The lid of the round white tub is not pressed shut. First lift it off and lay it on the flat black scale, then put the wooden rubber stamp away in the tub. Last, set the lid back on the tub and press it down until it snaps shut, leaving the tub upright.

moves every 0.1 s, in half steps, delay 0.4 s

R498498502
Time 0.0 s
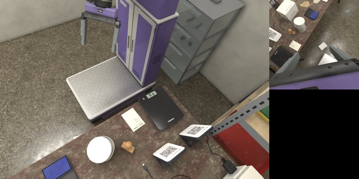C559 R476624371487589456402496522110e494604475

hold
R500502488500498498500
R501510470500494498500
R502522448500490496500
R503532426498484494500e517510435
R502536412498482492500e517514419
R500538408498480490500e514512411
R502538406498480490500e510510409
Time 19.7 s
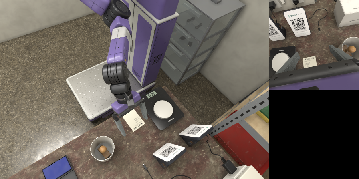C559 R516675308532586460422500438110e491620422

R579528561500484500500e499504526
R573528559500486498500e499506520
R564526553500486498500e497506516
R552520544500488500500
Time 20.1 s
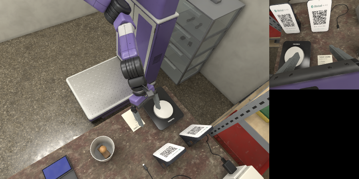C559 R537680324538586465432500427110e492622430

R533514529500492500500
R515506515
hold
hold
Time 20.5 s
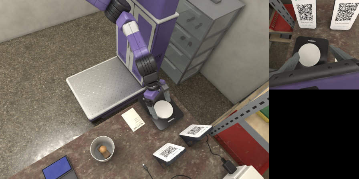C559 R552687335541586469440500420110e491623435

hold
R500496500
R500500500
R498510500
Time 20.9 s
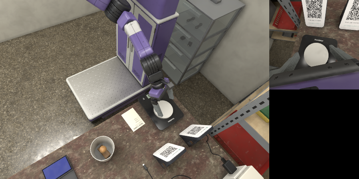C559 R558690340542586471444500417110e491623436

R496522500
R498528500
R498530500
R498524500
R500514500
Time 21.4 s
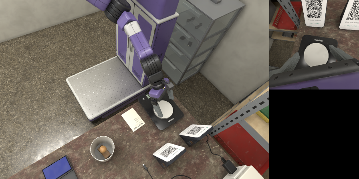C559 R558691340543586471444500417110e491623435

R500506502
hold
hold
R498496502498500500496
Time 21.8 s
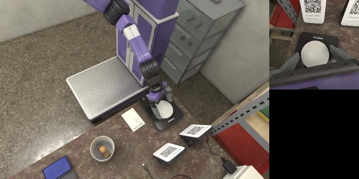C559 R558697339542586471444500417110e490625434

hold
R500496502500500500496
hold
R500498500500500498496
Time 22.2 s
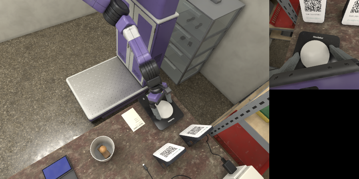C559 R558699339543586471444500417110e490625433

hold
R498494502500500500500
R496478502e500500504
R492460496500502500496
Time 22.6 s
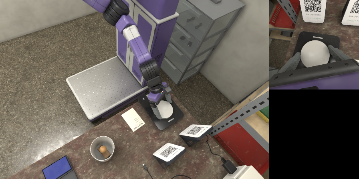C559 R558698339542586471443500417103e490625434

R467450483498506498500
R443444468498510498500
R428446457498514498500e498502506
R422450453496516498500
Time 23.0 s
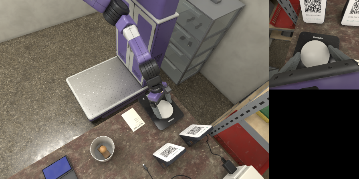C559 R558697339543585471443500418102e490625434

R418456451496518496500
R418462451496518496500
R414468452496518498500e495506486
R412472450496518498500e493508482
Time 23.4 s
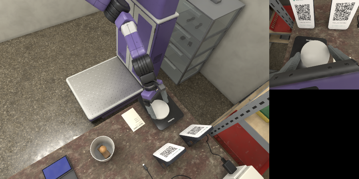C559 R547686333542584466438500422102e490624436

R412480448496518496500e493508476
R412484448496518496500e493508474
R410490448496518498500e491508470
R410494448496518498500e489508468
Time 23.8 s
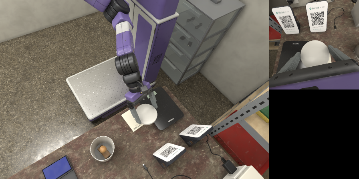C559 R529678322539582458428499431102e490625435

R410496448494518496500e487510467
R410496450494518496500e487510465
R414498452496518496500e486508463
R422500455496516498500e486506463
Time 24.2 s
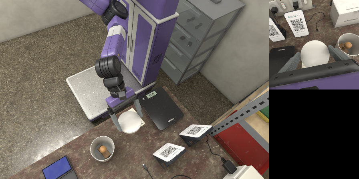C559 R509674310535580451419499441102e488626429

R441500466496512498500e487504473
R459500480498510498500e491504482
R480500491
R494498498
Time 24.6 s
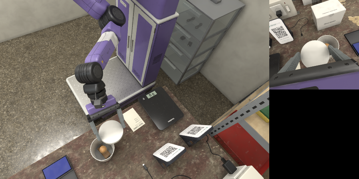C559 R489674299530577444412500453102e485628421

hold
hold
R506502490
R511506478
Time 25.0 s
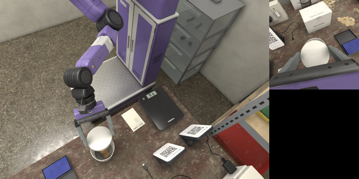C559 R480675293526576441409500460102e483629416

R511508474
R509508480
R503508488
R502508496
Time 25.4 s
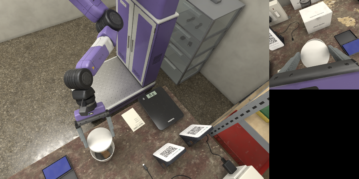C559 R481676291526576441409500460102e483629415

R502506496
R504500492
R504496492500502500500
R504498494502502500500
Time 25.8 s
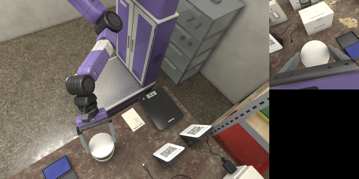C559 R482678287526576441409500460102e482628411

R504502496508500504500
R502506498516500507500
R500508500518500507500
R500508500516500505500
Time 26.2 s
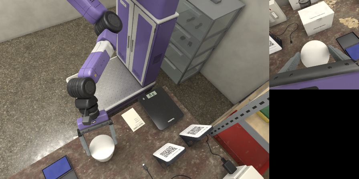C559 R483679285526577441408500460102e482627410

R498508502
R498504500502500502500
hold
R500498502500500500510
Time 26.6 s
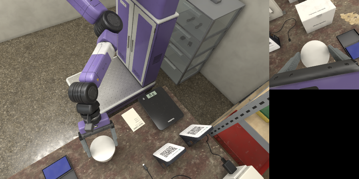C559 R484681285522584450408501460102e483623404

hold
hold
hold
R498494502
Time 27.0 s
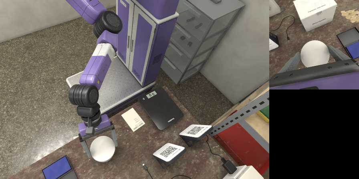C559 R484683284521585452408500460102e482622401

R498486502
R500476500
R502472498
R500476498
R500484500
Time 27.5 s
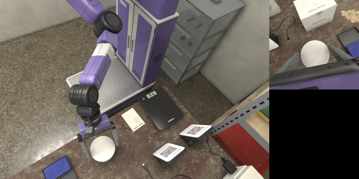C559 R483682285521585452408501460110e482621401

R500492500
hold
hold
R498498502500500500462
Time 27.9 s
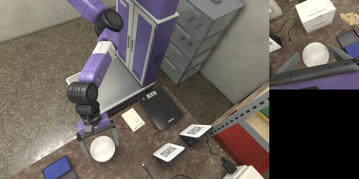C559 R484677284521585452408501460110e484619401

hold
hold
hold
hold
hold
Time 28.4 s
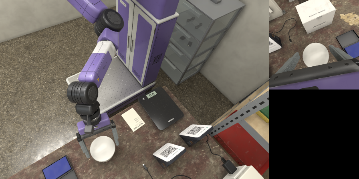C559 R484677284521585452408501460110e484619401

R500498502
R500508502e492512500
R500518500
R500518500
R500514500
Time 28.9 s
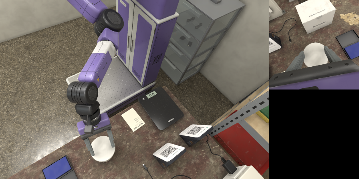C559 R484677284521585452408501460072e484619401

R500514502
R498520504
R498528504
R498534504
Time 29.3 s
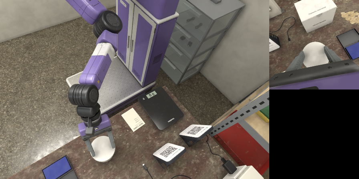C559 R484681284521585452408500460072e482621401

R498538502
R498544502
R498546502
R498542502
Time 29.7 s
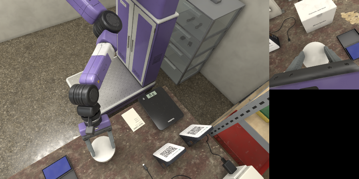C559 R484681284521585451408500460072e482621401

R498528504
R498510504
R498486502
R498460504502500500538e506486496
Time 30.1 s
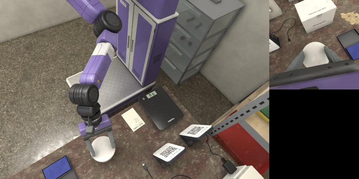C559 R484681284522584450408500460072e482622401

R495426512500500500500e514480505
R489412526
R482416545
R474432557
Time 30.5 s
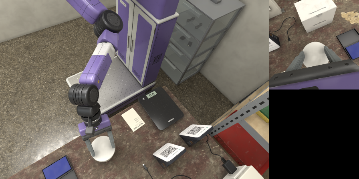C559 R484679284521585452408500460072e483620401

R476452553
R482470539e507502522
R491484522
hold
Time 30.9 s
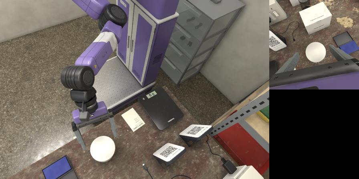C559 R481662291521585452408500460110e488616404

hold
hold
R498498502
hold
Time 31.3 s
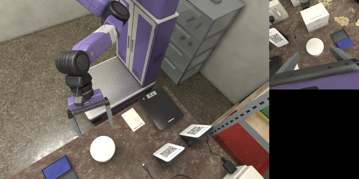C559 R478657298521585452408500460110e490615410

hold
hold
hold
hold
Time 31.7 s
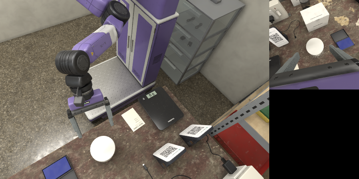C559 R478657298521585452408500460110e490615410

hold
hold
hold
hold
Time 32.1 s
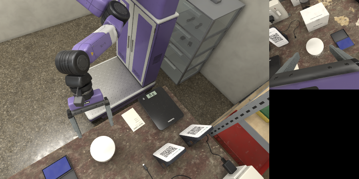C559 R478657298521585452408500460110e490615410

done
